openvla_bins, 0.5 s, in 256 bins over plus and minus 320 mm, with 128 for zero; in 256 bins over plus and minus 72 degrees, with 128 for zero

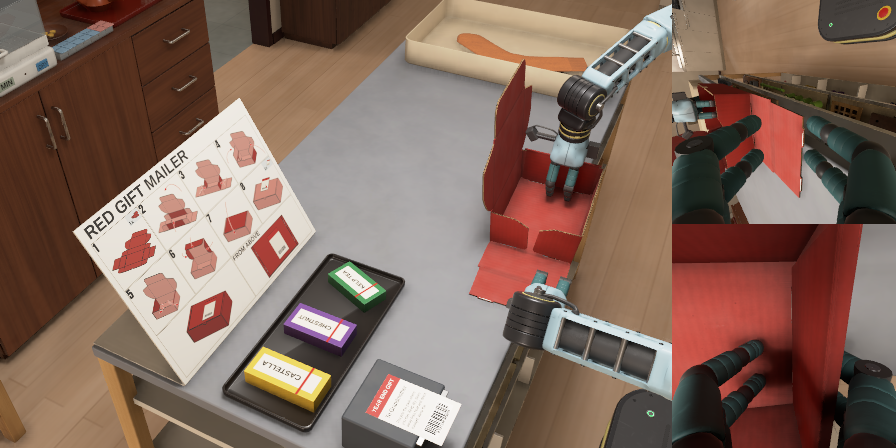R 472 -81 1494, 6 70 71, 45 -65 61, 38, tips 19 -26 131, 19 28 131, -19 28 131, -19 -26 131. L 347 137 1186, 36 2 93, -27 96 8, 40, tips 18 28 131, 19 -28 131, -19 -28 131, -19 28 131. Base. Camera 1764, -1 -77 -64

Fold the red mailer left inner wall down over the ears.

128 128 128 128 128 128 113 128 127 128 128 128 128 128 128 128 128 127 128 129 134 136 128 127 127 92 128 128 128 128 128 128 128 128 128 128 128 128 128 128 128
